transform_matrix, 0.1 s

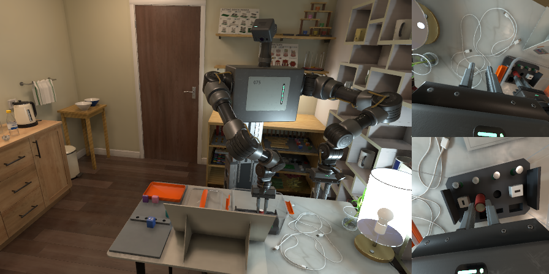R 319 -44 79, 18 -5 -98, -28 -96 0, 24. L 448 158 233, 8 -5 -100, -23 -97 3, 26. Base. Camera 1248 -516 838, -92 18 -36, 18 98 3
right matrix: 0.944 -0.275 0.182 0.319 -0.270 -0.961 -0.054 -0.044 0.190 0.002 -0.982 0.079; gripper: 0.024
left matrix: 0.970 -0.228 0.081 0.448 -0.224 -0.973 -0.049 0.158 0.090 0.029 -0.996 0.233; gripper: 0.026
base: 0.000 0.000 0.000

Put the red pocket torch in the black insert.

right matrix: 0.948 -0.275 0.160 0.320 -0.272 -0.961 -0.043 -0.044 0.166 -0.002 -0.986 0.079; gripper: 0.000
